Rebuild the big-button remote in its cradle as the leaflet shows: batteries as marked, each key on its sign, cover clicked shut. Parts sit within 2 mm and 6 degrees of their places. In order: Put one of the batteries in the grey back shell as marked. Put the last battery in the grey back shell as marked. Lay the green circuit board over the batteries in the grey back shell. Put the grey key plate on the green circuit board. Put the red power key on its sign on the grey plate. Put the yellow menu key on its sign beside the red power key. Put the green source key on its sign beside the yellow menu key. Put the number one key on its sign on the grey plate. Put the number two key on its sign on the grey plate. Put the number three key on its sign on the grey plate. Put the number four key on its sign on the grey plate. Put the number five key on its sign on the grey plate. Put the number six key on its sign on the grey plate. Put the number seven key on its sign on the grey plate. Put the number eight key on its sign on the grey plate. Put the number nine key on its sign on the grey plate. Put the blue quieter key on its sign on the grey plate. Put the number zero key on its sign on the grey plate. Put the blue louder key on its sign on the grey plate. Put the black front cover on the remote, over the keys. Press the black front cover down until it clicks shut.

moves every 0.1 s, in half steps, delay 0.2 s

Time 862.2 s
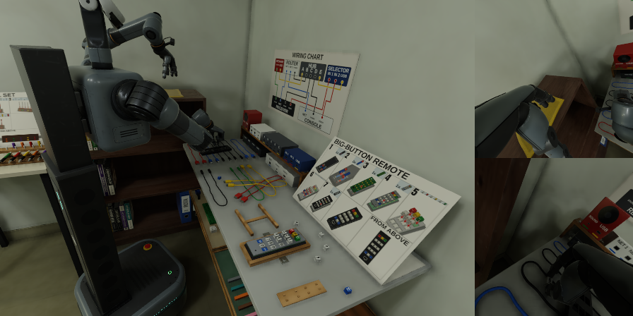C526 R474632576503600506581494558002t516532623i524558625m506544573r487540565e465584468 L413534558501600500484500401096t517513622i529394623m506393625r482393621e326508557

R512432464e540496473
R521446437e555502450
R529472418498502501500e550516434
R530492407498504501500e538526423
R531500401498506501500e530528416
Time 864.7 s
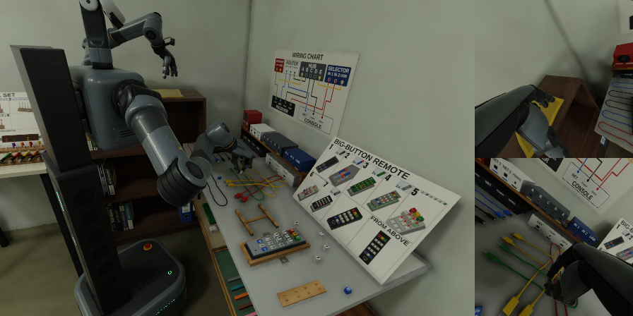C526 R513617459504600504594495534002t516532623i524558625m506544573r487540565e465568359 L414534558501600500484500401096t517513622i529394623m506393625r482393621e326508557

R530500407499508498500
R532502405498508501500
R533502404498508501500
R532500405499506498500e437488482
R532500405499508498500e431520494
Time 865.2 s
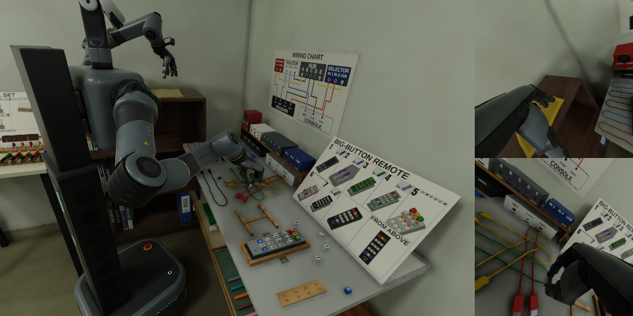C526 R521617433503600503596496527002t516532623i524558625m506544573r487540565e445561348 L413534558501600500484500401096t517513622i529394623m506393625r482393621e326508557

R532500405499508498500e432546508
R534500406500508500500e441554516
R533500407498508501500e455550521
R532502405497506500500e469538519
R532502405497506500500e482522512
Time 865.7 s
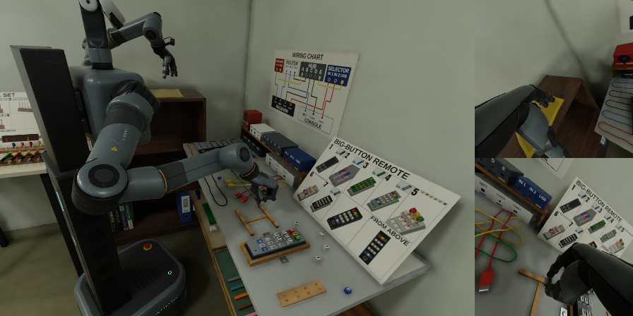C526 R530617406504600503598496520002t516532623i524558625m506544573r487540565e429570350 L413534558501600500484500401096t517513622i529394623m506393625r482393621e326508557

R533500404e493520511
R533500407e499516508
R529506415e504504502
R521520440
R511532466
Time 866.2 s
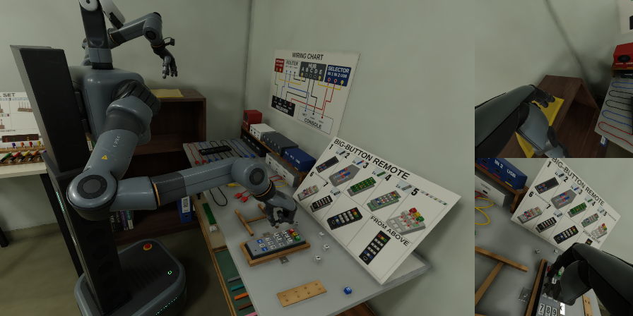C526 R539617380504600501598496517002t516532623i524558625m506544573r487540565e427575352 L413534558501600500484500401096t517513622i529394623m506393625r482393621e326508557

R504532486
R502522499
R498510501
R500502500
R500500500
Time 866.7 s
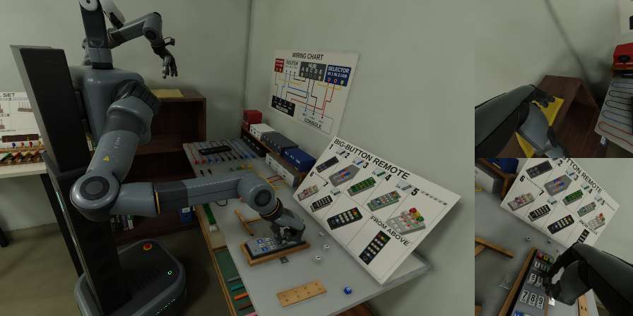C526 R541624373504600501599496517002t516532623i524558625m506544573r487540565e427576353 L414534558501600500484500401096t517513622i529394623m506393625r482393621e326508557

hold
hold
R497502500
R496506498
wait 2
R500502500
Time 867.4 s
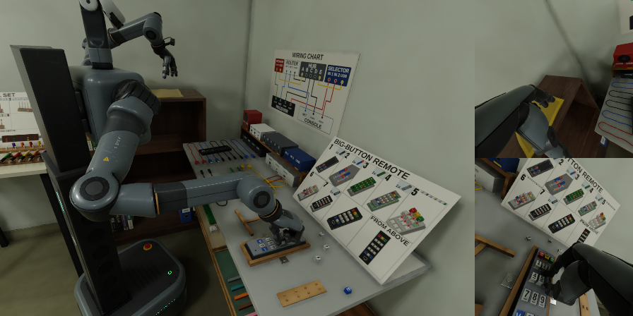C526 R540625373504600501599496517002t516532623i524558625m506544573r487540565e427576353 L413534558501600500484500401096t517513622i529394623m506393625r482393621e326508557

R500504500t500502500i500499500r500500499
Rt500501500
Rt500499500i500501500r500500501
Rt500498500i500501500r500500501
Rt500498500i500502500
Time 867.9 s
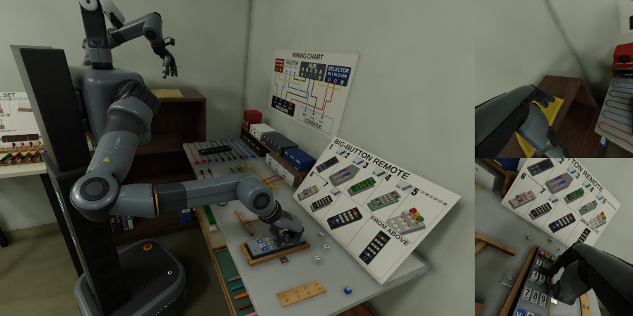C526 R540625373504600501599496517003t516532624i525559625m506544573r487540565e427576353 L413534558501600500484500401096t517513622i529394623m506393625r482393621e326508557

hold
hold
Rt500499500
hold
R497500500
R496498498
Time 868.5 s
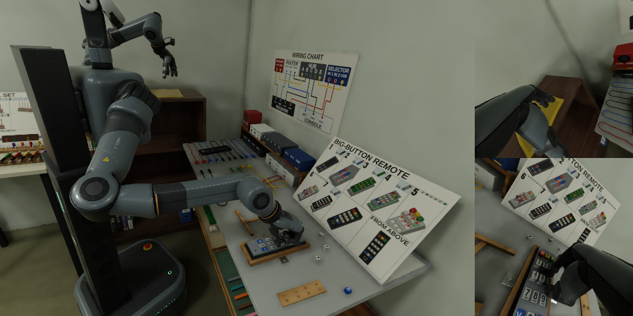C526 R540625373504600501599496517005t516530623i525560625m506544573r487540565e427576353 L413534558501600500484500401096t517513622i529394623m506393625r482393621e326508557

hold
Rt500501500i500502500m500500501
hold
Rt501501500r500500501
Rm500500501
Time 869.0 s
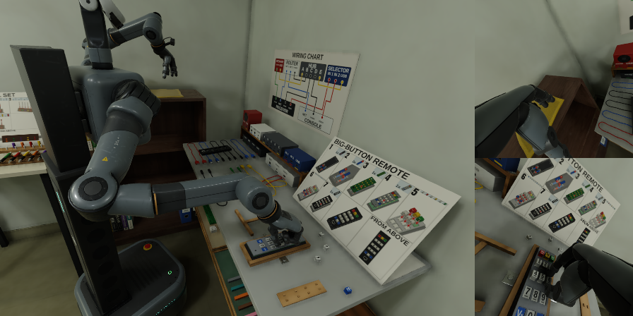C526 R540625373504600501599496517006t516530623i525561625m506544573r487540565e426576353 L413534558501600500484500401096t517513622i529394623m506393625r482393621e326508557

R500498500m500500501
R500494500m500500501
R500486500
R500478500
R508476504t500499500
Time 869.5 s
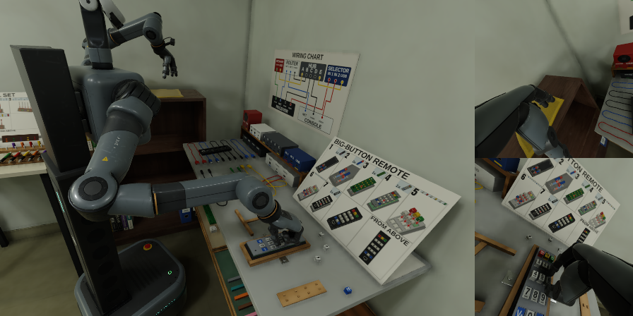C526 R540624373504600501599496517006t517531623i525562625m506544574r487540566e426576353 L414534558501600500484500401096t517513622i529394623m506393625r482393621e326508557

R537484517
R565494530502500499500i500501500
R584502537t500499500
R592502541502500496500t500499500i500502500
R595498542t500499500
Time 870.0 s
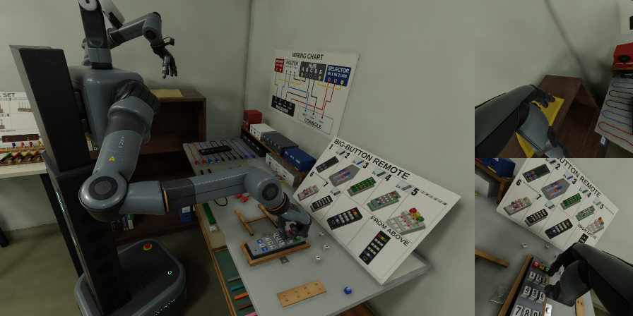C526 R550621377504600502598496517007t517530624i525563625m506544575r487540566e439577354 L413534558501600500484500401096t517513622i529394623m506393625r482393621e326508557

R591500540500502497500
R581512537502502496500
R566526531
R537538517
R512538506
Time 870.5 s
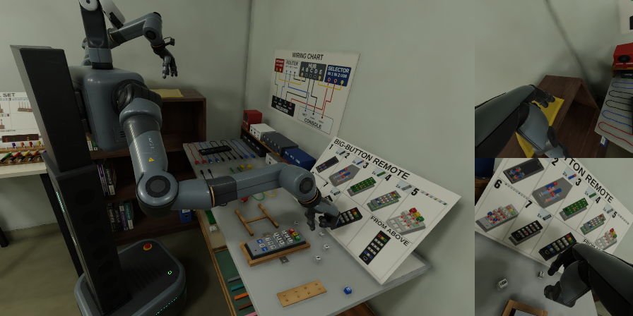C526 R574623388506600504598493516009t517529624i525564625m506544575r487540566e461579364 L413534558501600500484500401096t517513622i529394623m506393625r482393621e326508557

R499524498e497504503
hold
R498500501
hold
R501504502t500501500i500497499
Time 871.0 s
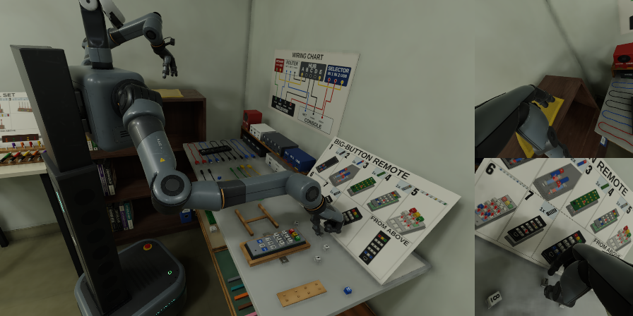C526 R577629389507600504598493516009t517529624i525564625m506544575r487540566e463580365 L413534558501600500484500401096t517513622i529394623m506393625r482393621e326508557

R501518502499502498500t501502500i500496499m500500499r500500499
R501524502t500501500i500498500m500500501r500500501
R501516502t500502500i500499500m500500499r500500499
Rt500501500i500501500m500500501r500500501
hold
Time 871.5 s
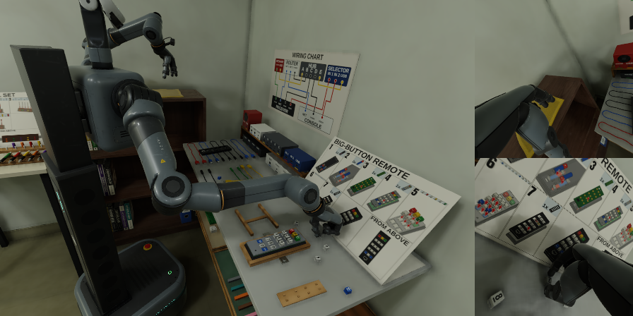C526 R577633390507600503599492515006t517530624i525561625m506544575r487540566e463582367 L414534558501600500484500401096t517513622i529394623m506393625r482393621e326508557

Rt500503500i500497500
Rt500505500
Ri500496500
Rt500505500i500495500
Rt500501499i500498499m500500499r500500499
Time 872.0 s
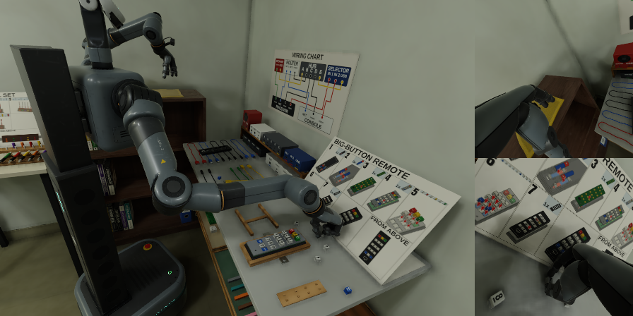C526 R577633390507600503599492515002t517533624i525560625m506544575r487540567e463582367 L413534558501600500484500401096t517513622i529394623m506393625r482393621e326508557

Rm500500498r500500498
Rt501501499
Rm500500498
Rr500500499
hold
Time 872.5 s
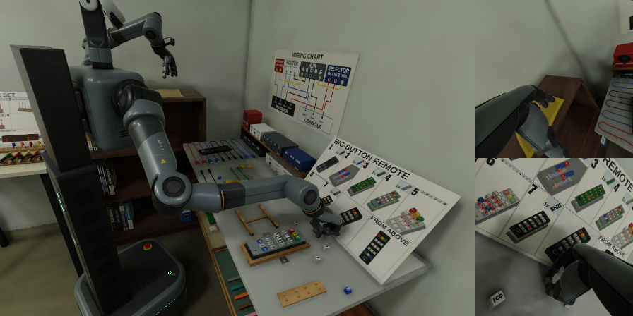C526 R577633390507600503599492515002t517533623i525559624m506544573r487540565e463582367 L413534558501600500484500401096t517513622i529394623m506393625r482393621e326508557

hold
R500494500
R498482501
R495458497
R484440493500502500500
R454450488500504503500
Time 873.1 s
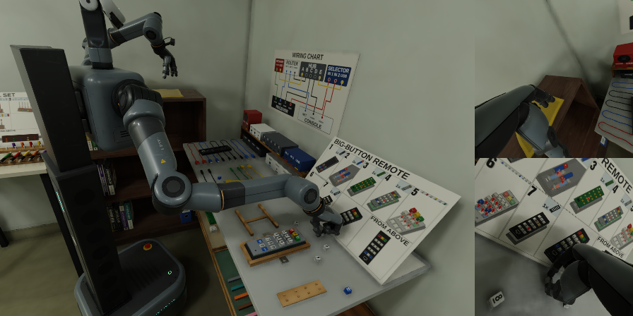C526 R577630390507600503599492515002t517533623i525559624m506544572r487540564e462580365 L414534558501600500484500401096t517513622i529394623m506393625r482393621e326508557

R424474482500504503500
R407492477500504503500
R403498475500506503500
R403502475498506504500
R404502477498506504500
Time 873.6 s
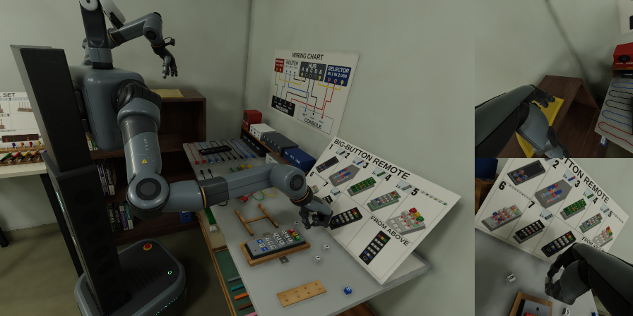C526 R560621385507600502599493511002t517533623i525559624m506544572r487540564e444580357 L413534558501600500484500401096t517513622i529394623m506393625r482393621e326508557

R408502479501506504500
R414504479501504504500
R429508482500502503500
R452512488e448504509
R475520494e471518515
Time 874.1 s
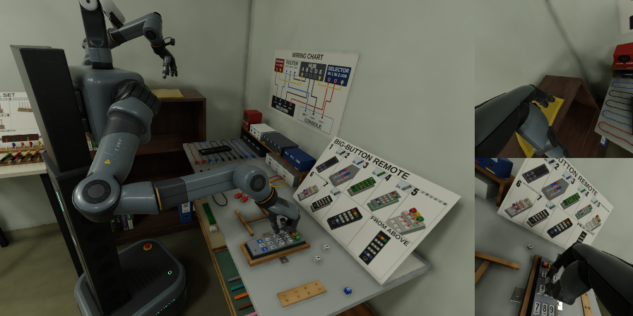C526 R535621379504600501600496506002t517533623i525559624m506544572r487540564e421578355 L413534558501600500484500401096t517513622i529394623m506393625r482393621e326508557

R492524499e491522518
R500516500e499514511
hold
hold
hold
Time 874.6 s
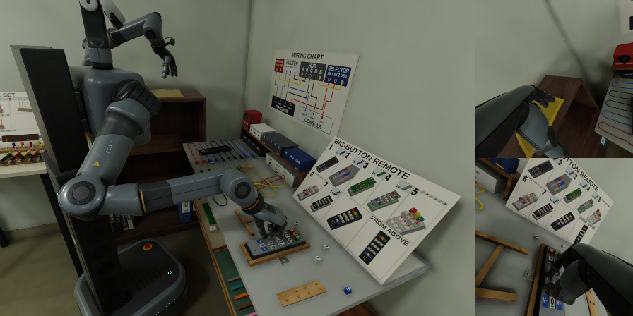C526 R530625378504600501600496506002t517533623i525559624m506544572r487540564e417582358 L414534558501600500484500401096t517513622i529394623m506393625r482393621e326508557

hold
R500502500500498500500
hold
R499504498t500501500i500499500
hold
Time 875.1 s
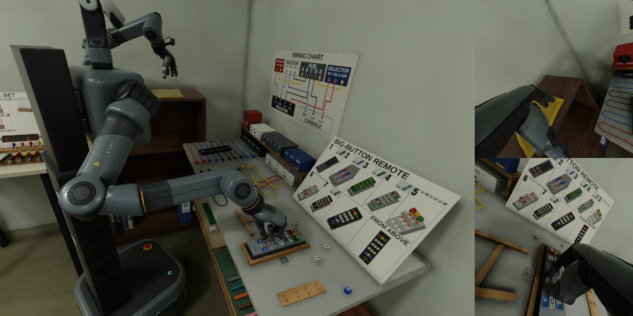C526 R530625378504600501600496507002t517533623i525559624m506544572r487540564e417581358 L414534558501600500484500401096t517513622i529394623m506393625r482393621e326508557

Rt500499500i500501500
R497500500
R497498500
hold
hold
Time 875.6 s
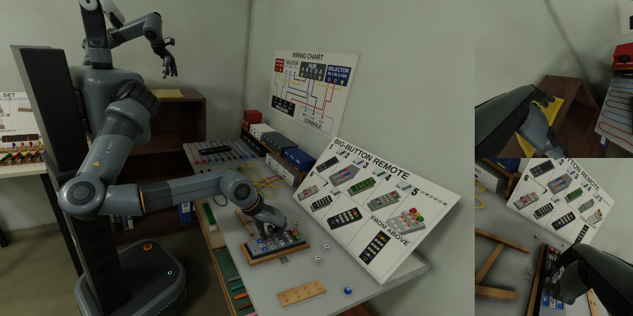C526 R530626378504600501600496507003t517532623i525560625m506544572r487540564e416581358 L414534558501600500484500401096t517513622i529394623m506393625r482393621e326508557

hold
R500494500t500499500m500500501r500500501
R500488500i500501500m500500502
R500480500r500500502
R503474503500502500500t500499500i500502500
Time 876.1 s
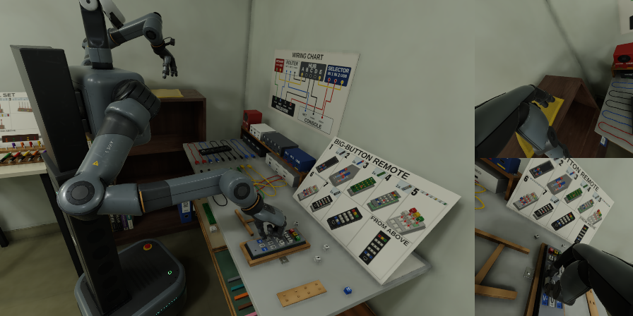C526 R530624378504600501600496507004t517531623i525560625m506544573r487540565e416581358 L414534558501600500484500401096t517513622i529394623m506393625r482393621e326508557

R518482516500520500500m500500501
R535496531500540500500t500499500i500502500
R543502540500550500500
R545500543499552498500t500499500
R545498543497552497500
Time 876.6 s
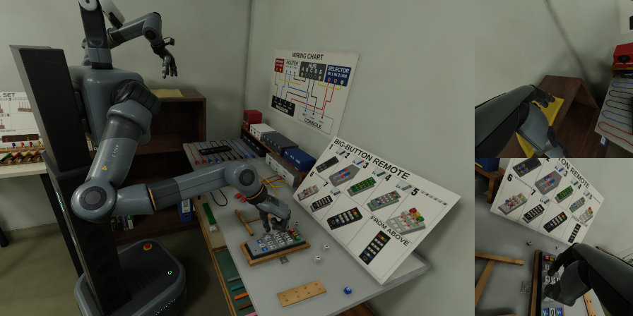C526 R536621383504600501598496482007t517530623i525563625m506544575r487540566e425589363 L413534558501600500484500401096t517513622i529394623m506393625r482393621e326508557

R544500542499552498500t500498500i500501500
R543500540499552498500e582532554
R545500540497552497500e585524557
R545500540497552497500e585520565
R543502540499552498500e582514570
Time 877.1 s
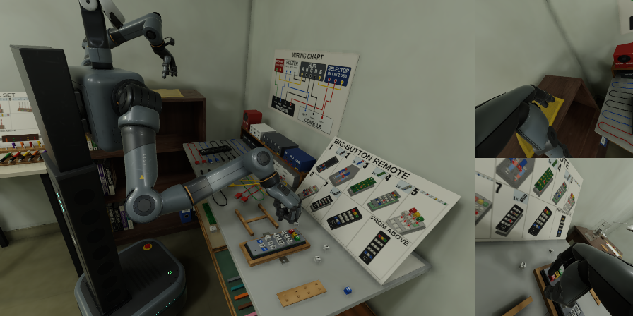C526 R548622394505600498578495437009t516528624i525564625m506544575r487540566e446599378 L413534558501600500484500401096t517513622i529394623m506393625r482393621e326508557

R540514537499552498500e573508572
R532526530499548498500
R519534518499532498500
R505536506499514498500
R500524500500504500500
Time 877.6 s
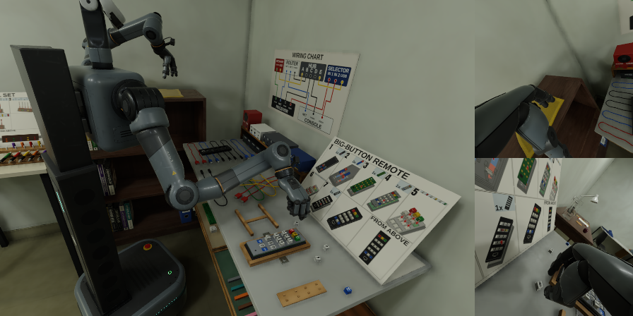C526 R557627403504600495544494410009t516528624i525564625m506544575r487540566e463602395 L414534558501600500484500401096t517513622i529394623m506393625r482393621e326508557

hold
hold
hold
R502514499
R504526499t501503500i500498500
R502520499t501505500i500496500
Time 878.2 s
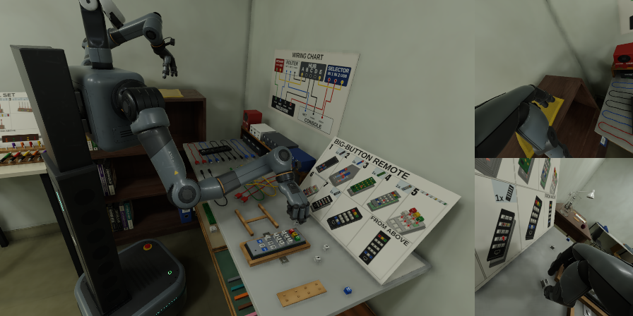C526 R557630403504600495542493409009t516528624i525564625m506544575r487540566e463602396 L414534558501600500484500401096t517513622i529394623m506393625r482393621e326508557

Rt500505500
Rt500505500i500496500
Rt500502499i500499499
Rt500501499m500500499r500500499
Rm500500498
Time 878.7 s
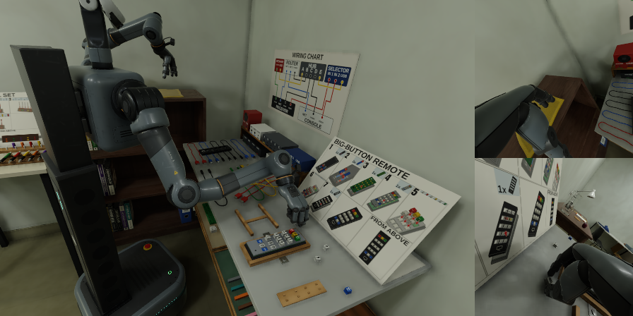C526 R558633403504600495542494409005t517532624i525561625m506544575r487540566e462603396 L413534558501600500484500401096t517513622i529394623m506393625r482393621e326508557

Rr500500498
Ri500499500m500500498
hold
hold
R500498500
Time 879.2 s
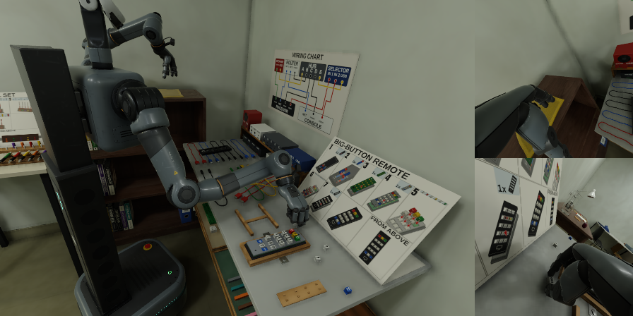C526 R557634403504600495542494409004t517532623i525561624m506544573r487540564e462603396 L413534558501600500484500401096t517513622i529394623m506393625r482393621e326508557

R500498500500498500500t500498500i500502500m500500501r500500501
R499498498500486500500t500496501i500503501m500500502r500500502
R499498496500474500500i500504501m500500503
R499498496500468500500
R497500497500470500500t500502500i500499500
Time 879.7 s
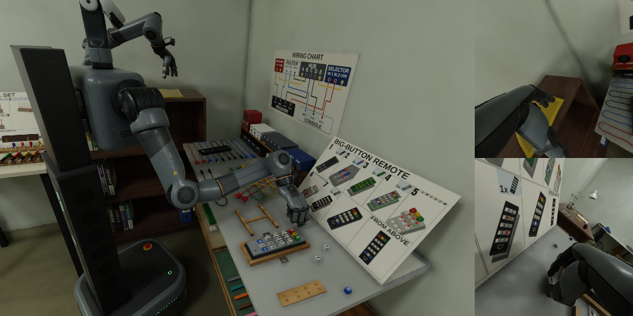C526 R557633403504600495548494413007t517530623i525563625m506544573r487540566e460602393 L414534558501600500484500401096t517513622i529394623m506393625r482393621e326508557

R497502497502482499500t500501500e486494473
R499502498502494499500
hold
R500502500500500500500
Rt500506500i500495500
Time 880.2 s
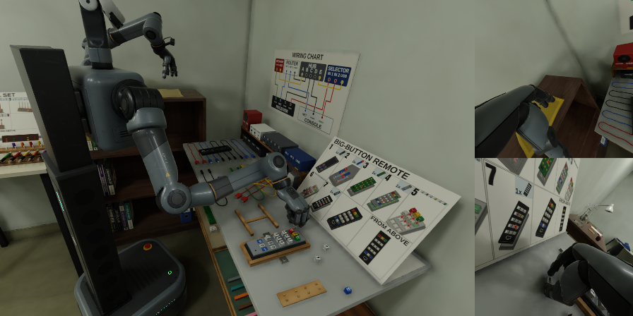C526 R557633402506600496563493422007t517530624i525562625m506544575r487540566e457601388 L414534558501600500484500401096t517513622i529394623m506393625r482393621e326508557

hold
Ri499495500
Rt500502499i500499499
Rt501502499i500498499m500500499r500500499
Rm500500498
Rr500500498
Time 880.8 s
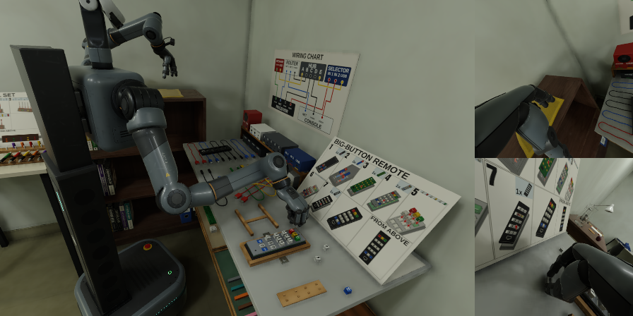C526 R557633402506600496563493422002t517533624i525559625m506544575r487540566e457602388 L413534558501600500484500401096t517513622i529394623m506393625r482393621e326508557

Rm500500498
hold
hold
R500494500
R500484500
R502464499500494500500
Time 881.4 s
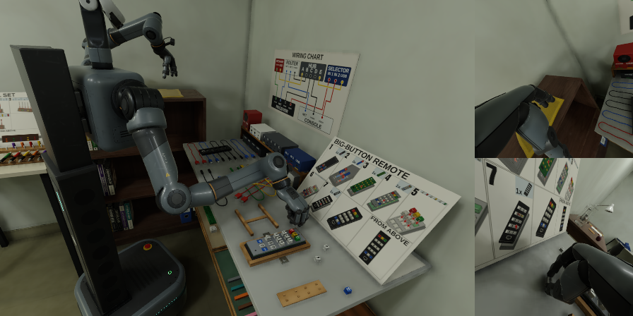C526 R557633402505600496563494422002t517533624i525559625m506544572r487540564e457602388 L413534558501600500484500401096t517513622i529394623m506393625r482393621e326508557

R500450497500488500500
R493452488498478501500
R484464480500470503500
R476478473501468502500
R472490469501466502500
